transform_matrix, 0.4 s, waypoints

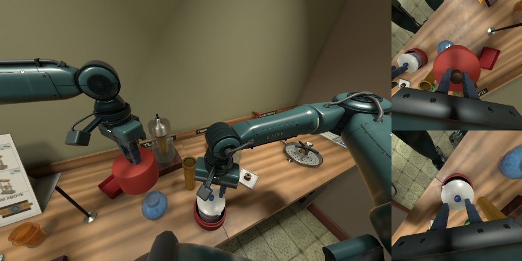R 317 -112 941, 1 0 -100, 41 91 1, 38. L 397 109 1055, -1 0 -100, 66 75 0, 26. Base. Camera 115 -17 1331, 79 -16 -59, -19 -98 0
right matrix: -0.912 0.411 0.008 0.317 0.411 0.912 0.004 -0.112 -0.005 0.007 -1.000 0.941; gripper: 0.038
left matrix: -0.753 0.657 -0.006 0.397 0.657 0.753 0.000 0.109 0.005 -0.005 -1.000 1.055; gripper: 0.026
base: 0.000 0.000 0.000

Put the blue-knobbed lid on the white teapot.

right matrix: -0.919 0.394 0.002 0.332 0.394 0.919 0.003 -0.180 -0.001 0.003 -1.000 0.953; gripper: 0.070
left matrix: -0.764 0.646 -0.004 0.397 0.646 0.764 0.004 0.110 0.006 0.000 -1.000 1.055; gripper: 0.000
